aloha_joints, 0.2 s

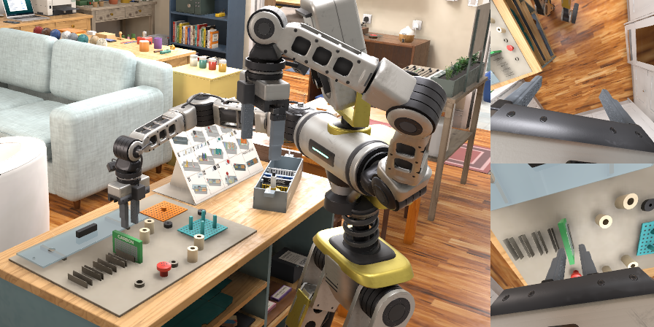R joints 88 51 -98 83 -90 80 91, 502 -308 113, 0 0 -100, -85 -52 0, 26. L joints 154 36 -123 77 -44 111 -145, 392 242 512, 0 0 -100, 0 100 0, 110. Torso joints 447. Base. Camera 864 1211 878, -39 -85 -35, -92 40 5
[2.693, 0.623, -2.141, 1.347, -0.773, 1.944, -2.527, 1.00, 1.537, 0.897, -1.712, 1.456, -1.572, 1.402, 1.582, 0.24, 0.447, 0.000, 0.000, 0.000]

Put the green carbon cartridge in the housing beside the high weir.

[2.693, 0.623, -2.141, 1.348, -0.772, 1.944, -2.527, 1.00, 1.511, 0.862, -1.717, 1.419, -1.584, 1.374, 1.583, 0.24, 0.447, 0.000, 0.000, 0.000]
